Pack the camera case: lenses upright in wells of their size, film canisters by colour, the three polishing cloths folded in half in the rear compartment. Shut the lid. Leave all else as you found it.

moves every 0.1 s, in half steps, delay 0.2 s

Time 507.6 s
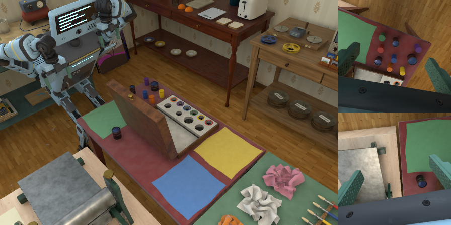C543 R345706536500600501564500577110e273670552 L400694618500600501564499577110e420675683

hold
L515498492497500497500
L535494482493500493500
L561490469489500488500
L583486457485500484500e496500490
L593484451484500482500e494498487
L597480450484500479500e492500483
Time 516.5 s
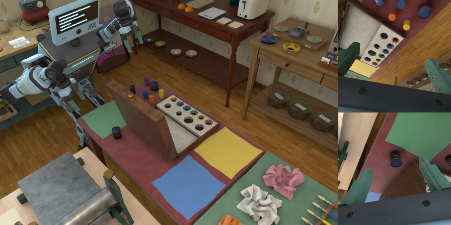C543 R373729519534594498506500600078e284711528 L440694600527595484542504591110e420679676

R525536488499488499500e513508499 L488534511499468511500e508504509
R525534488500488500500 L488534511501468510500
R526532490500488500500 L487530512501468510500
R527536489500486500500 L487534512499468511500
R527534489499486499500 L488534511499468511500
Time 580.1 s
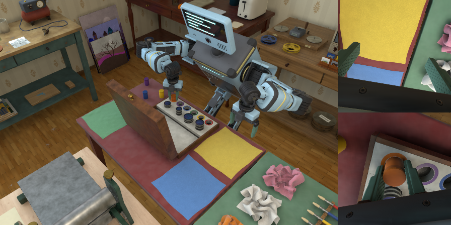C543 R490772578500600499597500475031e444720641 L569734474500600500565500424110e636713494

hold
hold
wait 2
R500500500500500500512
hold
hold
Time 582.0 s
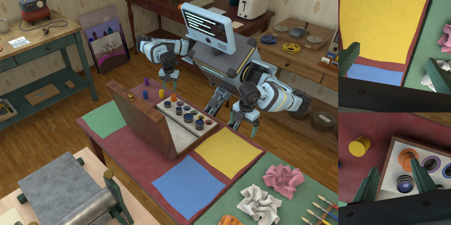C543 R483757586500600499596500471052e443714652 L569734474500600500565500424110e636713494

R437500573501512501500
R438500575501512501500
R437500573500512500500
R437502573501512499500
R438502572501510501500
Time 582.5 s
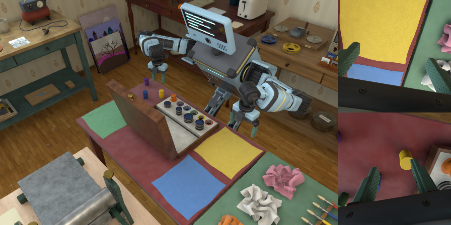C543 R466757606500600500592500460052e443719679 L569734474500600500565500424110e636713494

R437504573501510501500
R441510569500508500500
R455514554
R470516535501502501500
R485510516
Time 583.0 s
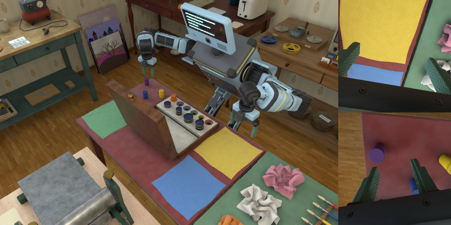C543 R449759626501600500587499451052e450725701 L569734474500600500565500424110e636713494

R496504504
hold
hold
R499510499
R499522499
R497536500
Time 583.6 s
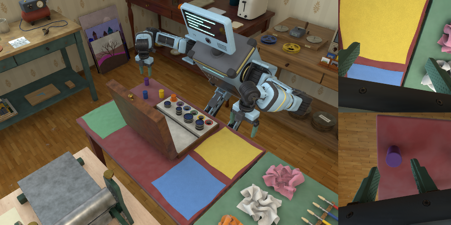C543 R445761631500600500587500451052e452727706 L569734474500600500565500424110e636713494

R497544500
R497546500e502506509
R499546499e502502509
R500536500
R500524500
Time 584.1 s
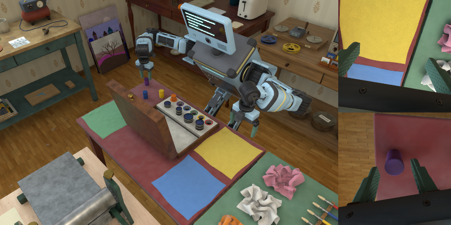C543 R444770631500600500587500451052e453729707 L569734474500600500565500424110e636713494

R500512500
hold
R500500500
R500500500500500500496
hold
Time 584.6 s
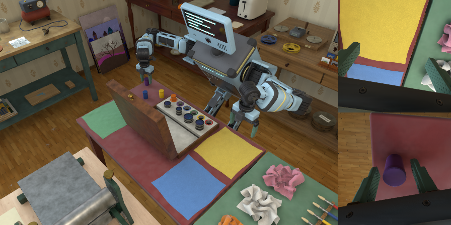C543 R444776631500600500587500451052e453729708 L569734474500600500565500424110e636713494

R500500500500500500496
hold
R500500500500500500496
hold
R500500500500500500496
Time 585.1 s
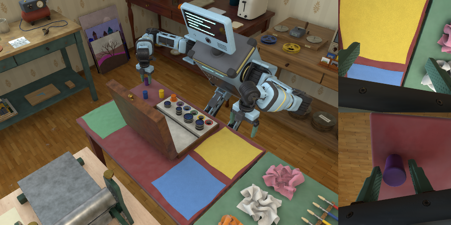C543 R444776631500600500587500451045e453729708 L569734474500600500565500424110e636713495

hold
R500500500500500500496
hold
R500500500500500500496
hold
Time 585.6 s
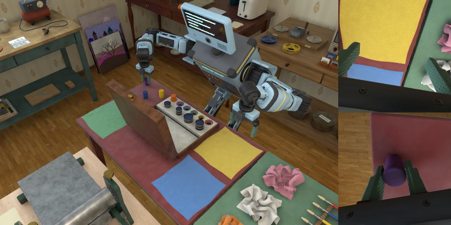C543 R444776631500600500587500451033e453729708 L569734474500600500565500424110e636713495

R500500500500500500496
hold
R500500500500500500496
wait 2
R500476500
R500450500
R500426500
R503414497
R513422485500496500500
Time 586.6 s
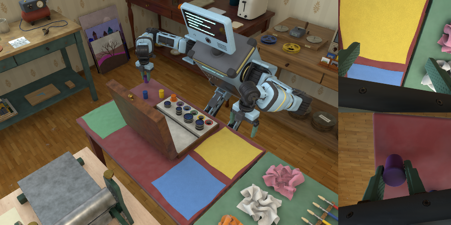C543 R444769631500600500587500451032e453728707 L569734474500600500565500424110e636713494

R527442470500494500500
R545468448501492499500e477472448
R560490432501488499500
R565500425500486500500
R565500425499488499500
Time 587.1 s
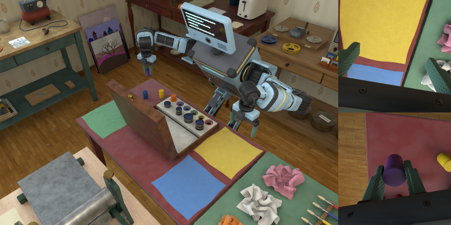C543 R450754625500600500589500454032e449722698 L569734474500600500565500424110e636713495

R566500424499488499500
R567500425500486500500e486476407
R566500427500486500500e493472409
R565500425499488499500
R565500425499488499500
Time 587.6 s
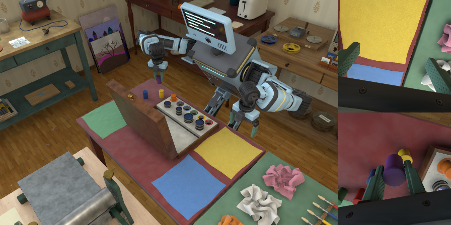C543 R470754602500600501594501467032e443717675 L569734474500600500565500424110e636713495

R564500428500488500500
R566498427499486501500
R565498425497486500500e523482409
R565500425499488499500e530484408
R561506431500488500500e533490414
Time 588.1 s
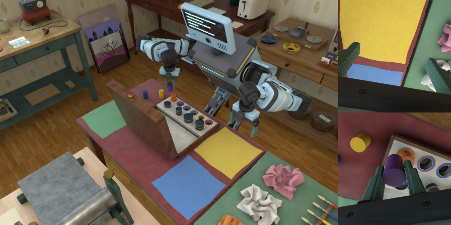C543 R488754582500600500598500479032e444712648 L569734474500600500565500424110e636713494

R546528447500490500500
R529550466
R512556484499498499500
R503546497
R499524501
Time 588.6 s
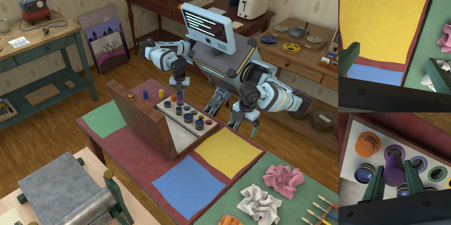C543 R500761567500600501599500487032e451712628 L569734474500600500565500424110e636713494

R499508501
hold
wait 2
R500500503
R498502504
R499508501
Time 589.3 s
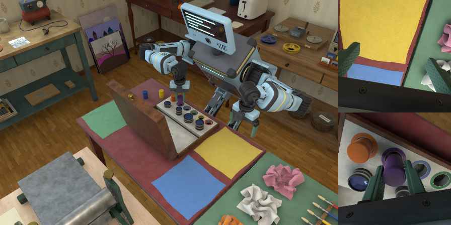C543 R500766567500600500599500487032e451716627 L569734474500600500565500424110e636713494

R500512500
R500512500
R500510500
R500510500
R500512500
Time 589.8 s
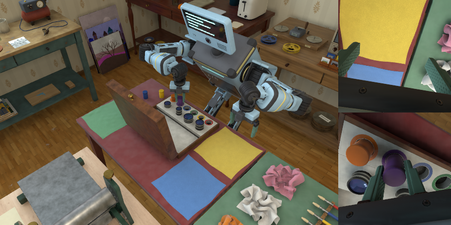C543 R500768568500600500599500487032e450717627 L569734474500600500565500424110e636713494

R500512500
R500510500
R500510500
R500512500
R500512500
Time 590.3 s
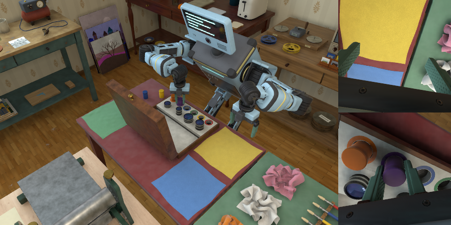C543 R500771568500600500599500487032e450718627 L569734474500600500565500424110e636713494

R500500500
hold
hold
hold
hold
